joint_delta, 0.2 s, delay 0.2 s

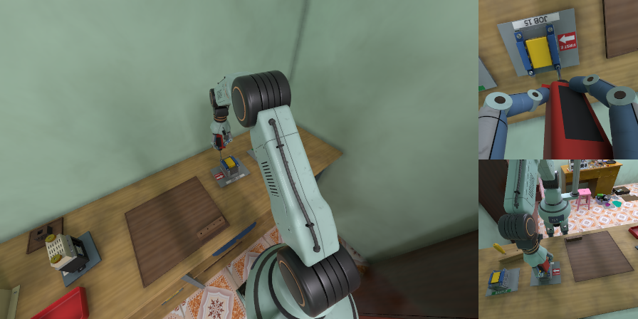R joints 13 40 75 5 57 -61, 599 -119 216, 6 5 -100, 70 71 8, 35, tips 0 -19 144, 30 6 145, -20 19 145. Torso joints 316. Base. Camera 32 164 768, 56 -39 -73, -58 -82 0

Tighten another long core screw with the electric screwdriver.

R501516480504520356485t500519490i463490482m527478482 B500500500
